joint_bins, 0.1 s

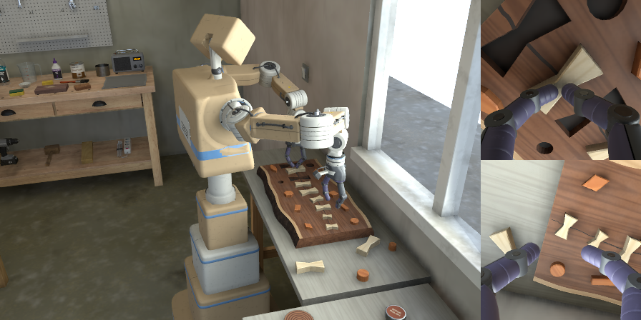R joints 119 66 -122 123 -79 6 47, 301 -404 166, 0 0 -100, -14 99 0, 40, tips 0 -29 146, 0 28 146. L joints 92 -4 -111 81 -70 4 -47, 368 52 76, 0 0 -100, 74 -67 0, 2, tips 0 9 146, 0 -10 147. Torso joints 600. Base. Camera -384 -1566 996, 26 85 -45, 95 -31 -4

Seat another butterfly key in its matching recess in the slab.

128 128 128 128 128 128 128 81 128 128 128 128 128 128 130 127 125 129 130 130 170 0 128 128 128 128 128 128 128 128 128 128
